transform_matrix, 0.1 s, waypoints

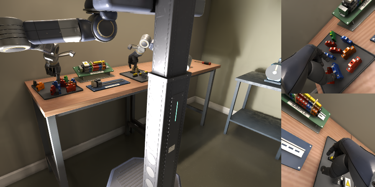R 399 -199 922, 4 0 -100, 100 -8 4, 21, tips 15 21 125, 15 72 126, 6 43 74, -10 41 66, -22 39 59. L 467 305 904, 3 -1 -100, -98 21 -3, 23, tips 15 -20 125, 15 -73 126, 6 -44 74, -10 -40 66, -21 -39 59. Base. Camera -572 562 1235, 69 -61 -39, -65 -76 3
right matrix: 0.076 0.996 0.041 0.399 0.997 -0.077 0.005 -0.199 0.008 0.040 -0.999 0.922; gripper: 0.021; thumb: 0.015 0.021 0.125; index: 0.015 0.072 0.126; middle: 0.006 0.043 0.074; ring: -0.010 0.041 0.066; little: -0.022 0.039 0.059
left matrix: -0.213 -0.976 0.033 0.467 -0.977 0.213 -0.010 0.305 0.003 -0.034 -0.999 0.904; gripper: 0.023; thumb: 0.015 -0.020 0.125; index: 0.015 -0.073 0.126; middle: 0.006 -0.044 0.074; ring: -0.010 -0.040 0.066; little: -0.021 -0.039 0.059
base: 0.000 0.000 0.000

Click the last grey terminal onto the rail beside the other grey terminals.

right matrix: 0.095 0.995 0.035 0.395 0.995 -0.095 0.003 -0.252 0.006 0.035 -0.999 0.922; thumb: 0.016 0.021 0.125; index: 0.016 0.072 0.125; middle: 0.006 0.044 0.073; ring: -0.010 0.041 0.065; little: -0.021 0.039 0.060
left matrix: -0.213 -0.977 0.033 0.467 -0.977 0.213 -0.010 0.305 0.002 -0.034 -0.999 0.904; index: 0.015 -0.074 0.126; middle: 0.007 -0.044 0.074; little: -0.021 -0.039 0.058
